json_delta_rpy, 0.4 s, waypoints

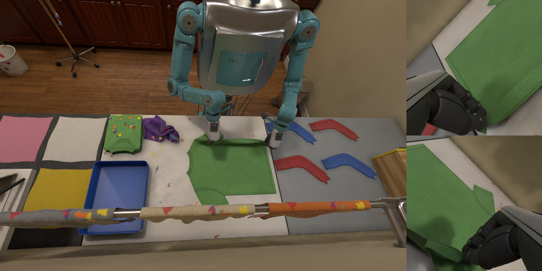R 403 -120 116, -17 0 -99, 99 0 -17, 0, tips 13 40 125, 21 47 125, 3 49 125. L 399 179 55, -27 0 -96, -96 0 27, 0, tips 15 -37 125, 22 -50 125, 3 -47 125. Base. Camera 783 -246 905, -45 9 -89, 3 100 9

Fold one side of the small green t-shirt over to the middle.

{"right": {"position": {"x": 31.7, "y": -0.5, "z": -3.3}, "rotation": {"roll": 0.0, "pitch": 2.3, "yaw": 3.2}, "thumb": {"thumb_x": 6.4, "thumb_y": 36.2, "thumb_z": -18.8}, "index": {"index_x": -3.0, "index_y": -22.0, "index_z": -11.3}, "middle": {"middle_x": 2.4, "middle_y": -12.1, "middle_z": -6.8}}, "left": {"position": {"x": 11.1, "y": 0.1, "z": 0.4}, "rotation": {"roll": 0.0, "pitch": 4.1, "yaw": 0.0}, "thumb": {"thumb_x": 4.8, "thumb_y": -38.8, "thumb_z": -20.0}, "index": {"index_x": -4.7, "index_y": 24.6, "index_z": -12.9}, "middle": {"middle_x": 2.6, "middle_y": 10.1, "middle_z": -5.8}}, "base": {"forward": 0.0, "left": -0.2, "turn_left": 0.0}}
